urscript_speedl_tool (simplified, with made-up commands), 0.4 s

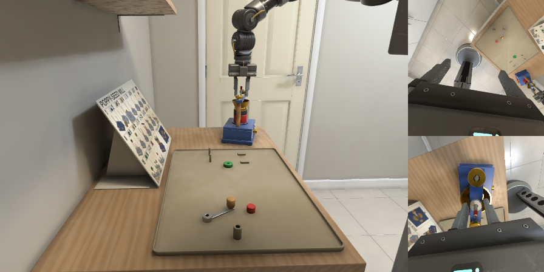R 156 214 1125, 0 100 0, 100 0 -1, 34. L 240 -157 423, 0 100 0, -51 0 86, 110. Base. Camera 1275, 0 34 94, 100 1 0

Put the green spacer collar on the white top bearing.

right: speedl(in_tool([-0.020, -0.002, -0.089, 0.02, 0.04, -0.23]), a=5)
right: rq_move(176)
left: speedl(in_tool([0.000, 0.000, 0.000, 0.00, 0.00, 0.00]), a=5)
left: rq_move(0)
set_base([0.000, 0.000, 0.000])
